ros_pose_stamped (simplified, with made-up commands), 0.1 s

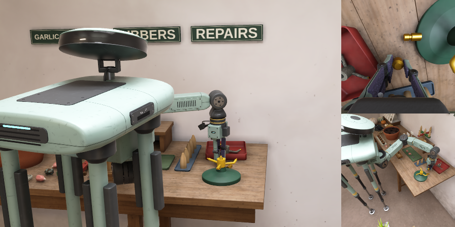R 736 -121 36, 0 0 -100, -100 10 0, 26. Base. Camera -980 -735 720, 87 42 -26, 42 -91 -4
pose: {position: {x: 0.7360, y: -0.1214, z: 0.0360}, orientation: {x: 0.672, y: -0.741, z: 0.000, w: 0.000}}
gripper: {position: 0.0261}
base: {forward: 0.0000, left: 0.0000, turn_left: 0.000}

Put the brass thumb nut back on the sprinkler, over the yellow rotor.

pose: {position: {x: 0.7354, y: -0.1218, z: 0.0788}, orientation: {x: 0.672, y: -0.741, z: -0.001, w: 0.000}}
gripper: {position: 0.0001}
base: {forward: -0.0002, left: 0.0000, turn_left: 0.000}
